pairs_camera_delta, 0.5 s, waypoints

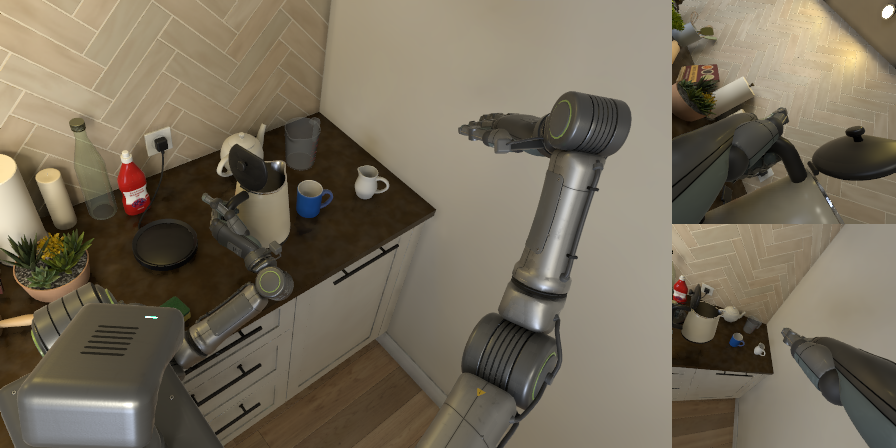R 273 -77 898, -5 62 78, -12 -78 61, 34, tips 67 123 88, 32 168 119, 5 182 121, -21 172 116, -47 143 105. L -246 -71 1276, 0 -86 51, 98 11 18, 0, tips 64 -119 92, 26 -51 90, 6 -54 87, -14 -54 83, -35 -60 88. Camera 1211, 11 -68 -73

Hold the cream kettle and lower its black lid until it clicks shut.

R: position x=-10 y=+26 z=+36 rotation rx=+8.6 ry=-8.9 rz=-11.4 grip=+1 thumb thumb_x=+1 thumb_y=+0 thumb_z=+0 index index_x=+0 index_y=+3 index_z=-4 middle middle_x=+0 middle_y=+0 middle_z=+1 ring ring_x=+0 ring_y=+0 ring_z=+0 little little_x=+0 little_y=+2 little_z=-2 | L: position x=+134 y=-10 z=-25 rotation rx=-0.2 ry=+6.1 rz=+5.0 thumb thumb_x=+1 thumb_y=+0 thumb_z=+0 index index_x=+0 index_y=-1 index_z=-3 middle middle_x=+0 middle_y=-1 middle_z=-1 ring ring_x=+0 ring_y=-1 ring_z=-1 little little_x=+0 little_y=+0 little_z=+0
